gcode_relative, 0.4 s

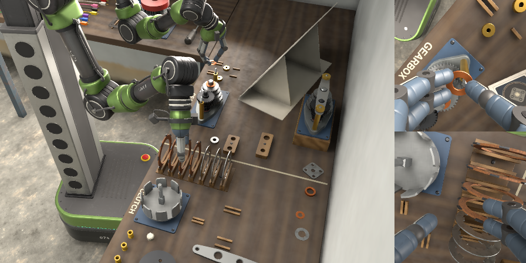R 429 -420 982, 0 -1 -100, -9 100 -1, 48, tips 0 -33 145, 12 32 147, -12 32 146. L 490 20 977, 0 0 -100, 91 41 0, 13, tips 0 14 145, 12 -16 147, -12 -16 147. Base. Camera 548 -1189 1863, -7 69 -72, 100 9 -1

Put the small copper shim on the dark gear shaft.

T1 G91 G1 X0.0 Y-0.3 Z-0.1 A0.0 B0.0 C0.0 S48.3
T2 G91 G1 X-10.4 Y-81.5 Z-1.2 A-0.1 B-0.1 C-6.4 S0.0
